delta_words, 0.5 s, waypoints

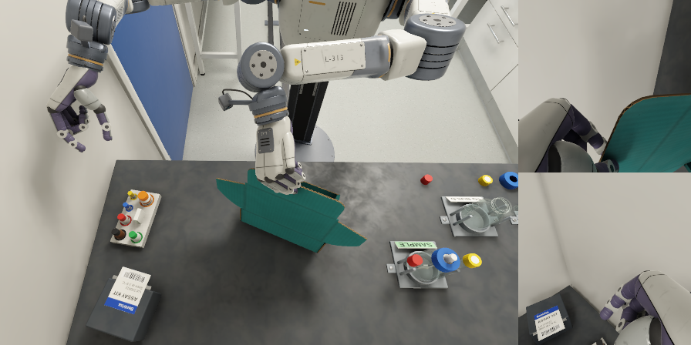R -324 479 321, 32 77 -56, -87 0 -50, 22, tips 15 21 124, 15 73 126, 7 43 74, -10 40 66, -21 39 59. L 74 496 230, 60 77 -23, 35 0 94, 0, tips 15 -41 124, 17 -53 125, 6 -45 62, -10 -43 56, -22 -42 51. Base. Camera 1638, 1 89 46, 100 -1 0

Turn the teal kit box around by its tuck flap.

R right 0 open 1t500500500i500500500m500500500r500500500l500500500 L right 16 down 5 near 1 ccw 13 open 1t502476489i504522489m500500500r500500500l500500500 B500500500
